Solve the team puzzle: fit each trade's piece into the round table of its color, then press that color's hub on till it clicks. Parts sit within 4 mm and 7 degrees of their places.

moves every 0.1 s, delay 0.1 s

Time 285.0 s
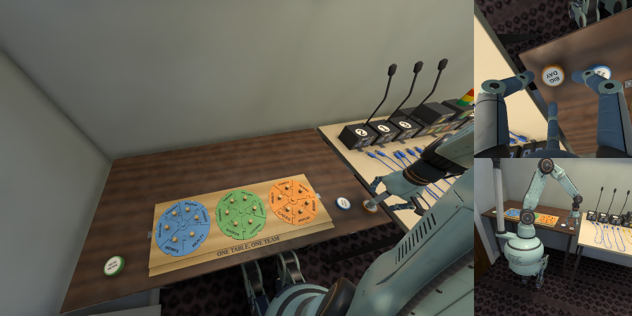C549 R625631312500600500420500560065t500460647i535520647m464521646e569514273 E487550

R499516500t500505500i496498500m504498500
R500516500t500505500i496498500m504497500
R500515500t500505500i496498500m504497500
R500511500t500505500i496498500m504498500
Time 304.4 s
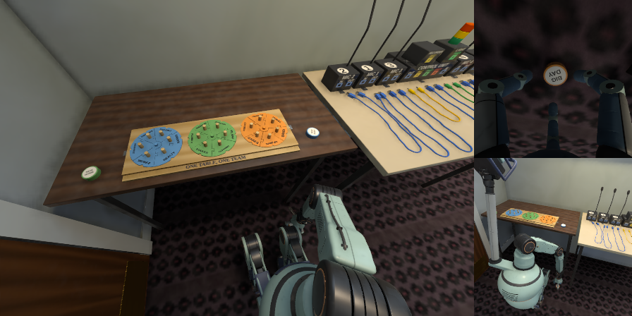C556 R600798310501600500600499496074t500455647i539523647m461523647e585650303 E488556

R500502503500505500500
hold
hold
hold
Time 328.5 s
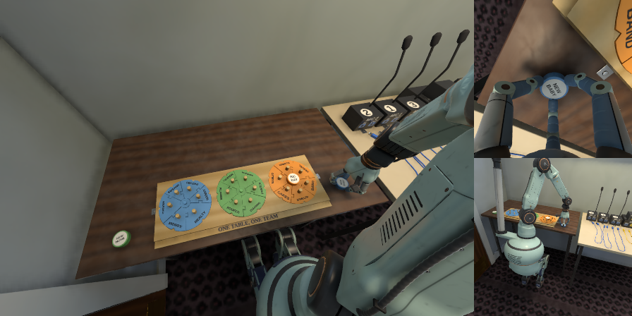C556 R601637315500600500462500593040t500474646i525515646m474515645e561510274 E488556

R500479499m531481481
R499472500
R492475499500502500500t500516493i480488487m518489489
R483483498500504500500i484492491
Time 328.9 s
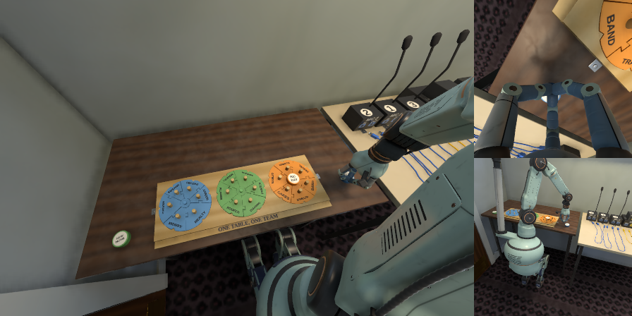C556 R600628315500600500463500593000t500492637i506502636m494502636e557508268 E488556

R469492496500507500500t500488508i510508510m489507510
R474497497t500494507i508506509m491506509
R489499499500502501500t500502505i507505507m493505507
Rt500510502i501501503m499501503
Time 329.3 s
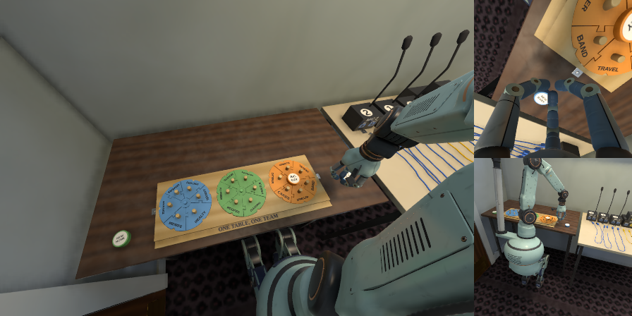C556 R591624313501600500469500595012t500486646i512507645m487507645e551505261 E488556

Ri497498501m503499501
Ri496498500m504498500
R501495500t500488500i503502500m497502500
R506480501t500478500i513507500m488507500
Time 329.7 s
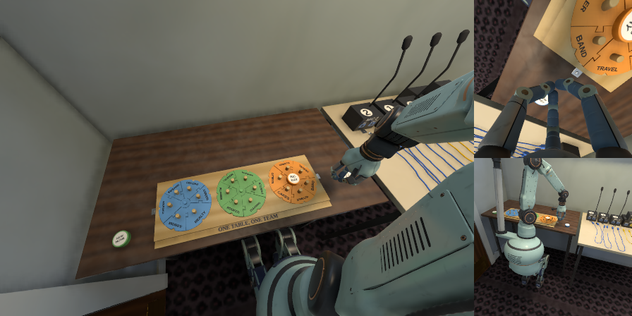C556 R591624313500600500470500595004t500495647i511506647m489507646e551505261 E488556

R510466502t500480500
R512461502i509505500
R511465501500500499500
R506480501
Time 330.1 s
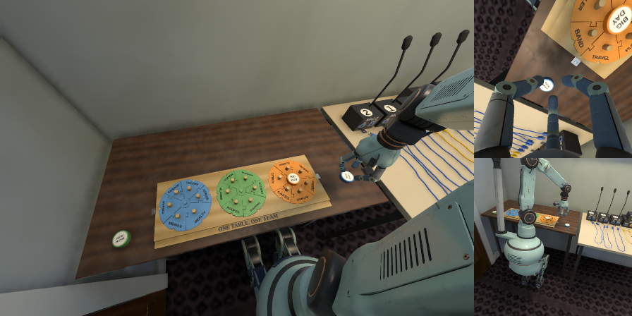C556 R595610314500600501470499595036t500474647i523513647m477513647e548504257 E488556

hold
hold
hold
R513520508500494500500t500492500i507504500m493504500
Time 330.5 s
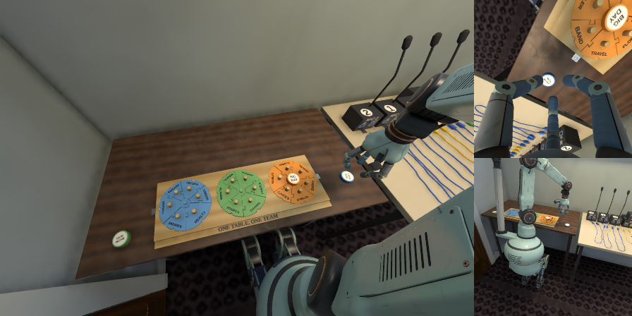C556 R596607314500600500470500595038t500473647i523513647m477514647e547504255 E488556

R526541516500488500500t500482500i515509500m485508500
R532550520499485500500m486508500
R529545518500486500500
R518528510501491499500
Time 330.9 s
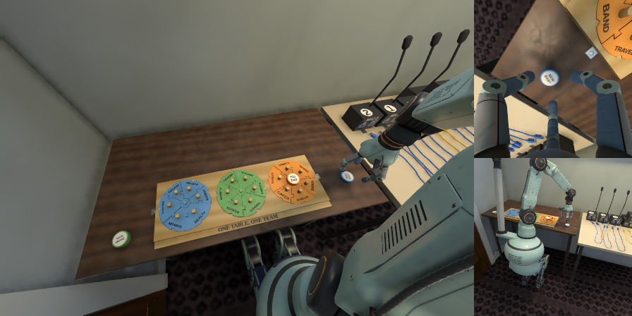C556 R606623321500600499454500589068t500457647i536521647m464521647e557508268 E488556

R506509503501497499500
hold
R500500500
hold
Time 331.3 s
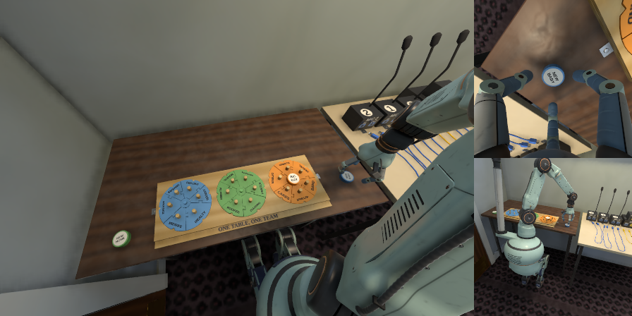C556 R609628322500600500449500586073t500455647i538522647m462522647e562511274 E488556

hold
R500500500500501500500
hold
R500500501500501500500
hold
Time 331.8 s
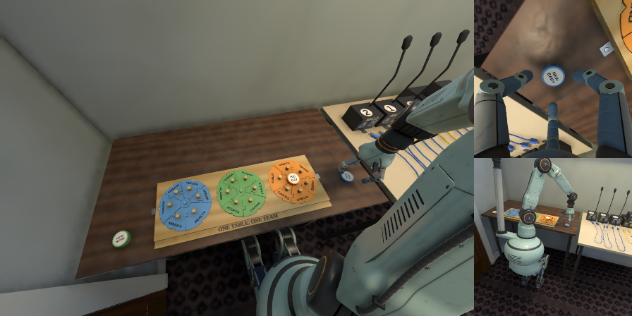C556 R609628323500600500450500587073t500455647i538522647m462522647e562511274 E488556

hold
hold
R500503499t500505500i495497500m504498500
R499507499
R499512500t500505500m504497500
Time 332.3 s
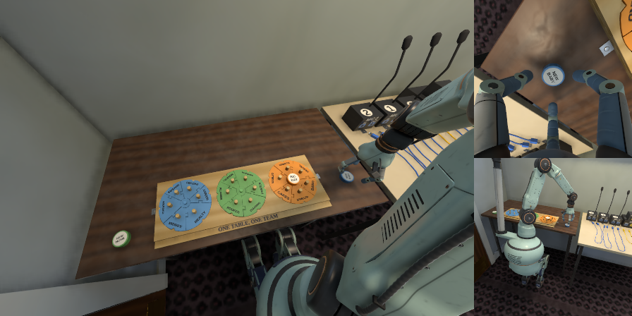C556 R609628323500600500451500587071t500456647i538522647m462522647e562511274 E488556

R500515500t500506500i495497500m505497500
R500516500t500506500i495497500
R500515500t500506500i495497500m505498500
R500511500t500506500i495497500m505497500
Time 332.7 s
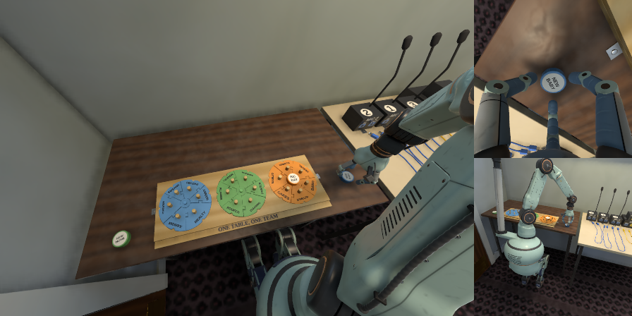C556 R609634322500600500451500587057t500464647i531518647m467519647e564512277 E488556

R500506500t500506500i495497500m505497500
R500503500t500506500i495497500m505497500
Rt500501500i498499500m505497500
Rt500506498i493496498m507496498
